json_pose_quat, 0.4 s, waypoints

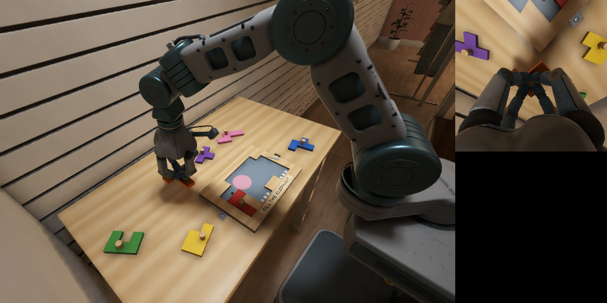R 573 307 848, 4 0 -100, 1 100 0, 9, tips 0 -13 157, 13 0 157, 0 15 157, -15 0 157. Camera 176 522 1302, 52 -53 -67, -73 -68 -3
{"arm": {"position": [0.573, 0.307, 0.848], "rotation": [0.020, 0.003, 1.000, 0.002], "gripper": 0.009, "thumb": [0.000, -0.013, 0.157], "index": [0.013, 0.000, 0.157], "middle": [0.000, 0.015, 0.157], "ring": [-0.015, 0.000, 0.157]}}

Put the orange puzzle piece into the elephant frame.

{"arm": {"position": [0.516, 0.261, 0.849], "rotation": [0.004, 0.376, 0.926, -0.022], "gripper": 0.000, "thumb": [0.000, 0.003, 0.148], "index": [-0.011, 0.001, 0.141], "middle": [0.000, -0.012, 0.140], "ring": [0.010, 0.001, 0.141]}}
